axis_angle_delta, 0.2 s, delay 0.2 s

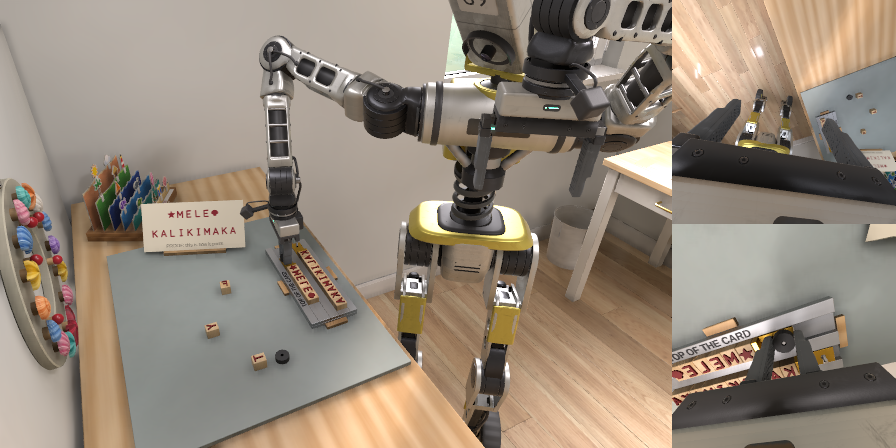R 90 -446 46, 1 0 -100, -87 -49 0, 27. L 442 -14 475, 0 0 -100, 0 -100 0, 110. Base. Camera 1026 -171 766, -83 -13 -54, -16 99 0

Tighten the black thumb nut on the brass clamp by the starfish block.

right position: 0.0 0.0 0.0; rotation: 0.00 0.00 -1.00 22.1; gripper: 0.0
left position: 0.0 0.0 0.0
